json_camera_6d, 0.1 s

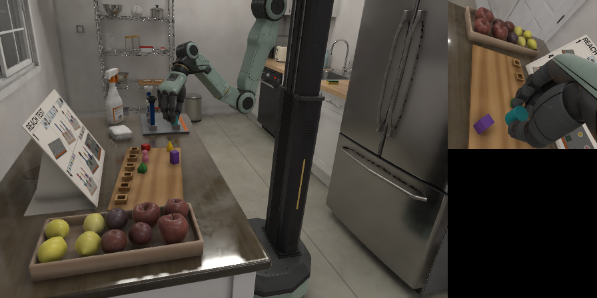R -187 -119 1206, -8 95 31, -38 26 -89, 17, tips 20 36 149, 31 73 150, 8 70 150, -13 51 67. Base. Camera 1462, 4 -92 -39
{"arm": {"position": [-0.187, -0.119, 1.206], "rotation": [0.923, 0.187, -0.336, -0.377, 0.262, -0.888], "gripper": 0.017, "thumb": [0.020, 0.036, 0.149], "index": [0.031, 0.073, 0.150], "middle": [0.008, 0.070, 0.150], "ring": [-0.013, 0.051, 0.067]}, "base": [0.000, 0.000, 0.000]}

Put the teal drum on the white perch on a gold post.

{"arm": {"position": [-0.194, -0.145, 1.252], "rotation": [0.894, 0.210, -0.397, -0.442, 0.260, -0.858], "gripper": 0.001, "thumb": [0.021, 0.048, 0.145], "index": [0.029, 0.066, 0.148], "middle": [0.008, 0.065, 0.148], "ring": [-0.013, 0.051, 0.068]}, "base": [0.000, 0.000, -0.001]}
